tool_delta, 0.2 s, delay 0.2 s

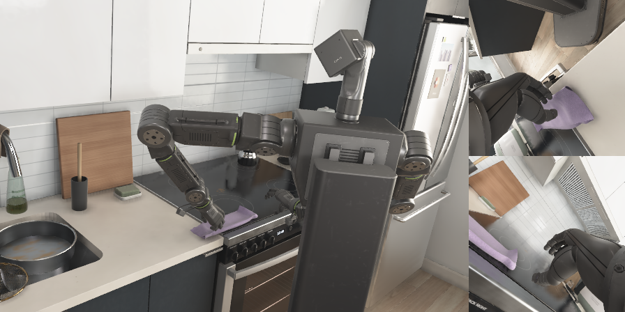R 226 742 1605, -39 68 62, -50 -72 48, 50, tips 13 8 104, 18 70 105, 3 70 105, -10 71 102, -23 73 92. L -3 771 1454, -11 67 74, -85 -44 28, 20, tips 13 -23 104, 18 -55 105, 3 -56 105, -11 -56 102, -23 -57 92. Camera 1739, 4 33 94, 99 -11 0

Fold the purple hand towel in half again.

R500500500t500501500i500500500m500500500r500500500l500500500 L504514516526496469499t500500500i500500500r500500500l500500500
